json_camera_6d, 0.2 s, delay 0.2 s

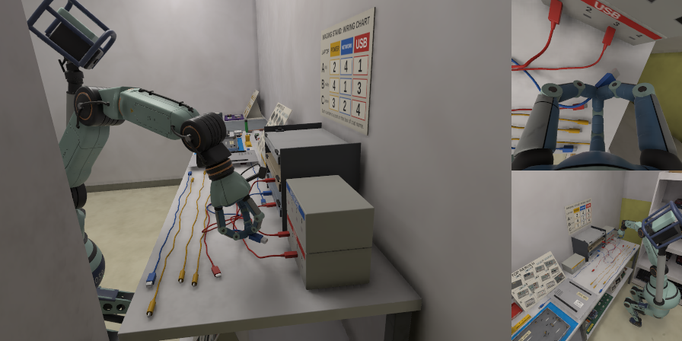R -16 146 699, 38 91 19, -10 24 -96, 1, tips 0 -8 133, 7 4 129, -7 6 134. Base. Camera 448, -6 -95 -31
{"arm": {"position": [-0.016, 0.146, 0.699], "rotation": [0.920, -0.346, -0.185, -0.102, 0.245, -0.964], "gripper": 0.001, "thumb": [0.000, -0.008, 0.133], "index": [0.007, 0.004, 0.129], "middle": [-0.007, 0.006, 0.134]}, "base": [0.000, 0.000, 0.000]}

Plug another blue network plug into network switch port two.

{"arm": {"position": [-0.008, 0.125, 0.711], "rotation": [0.852, -0.520, 0.054, 0.179, 0.193, -0.965], "gripper": 0.000, "thumb": [0.000, -0.002, 0.129], "index": [0.005, 0.003, 0.128], "middle": [0.001, -0.001, 0.128]}, "base": [0.000, 0.000, 0.000]}
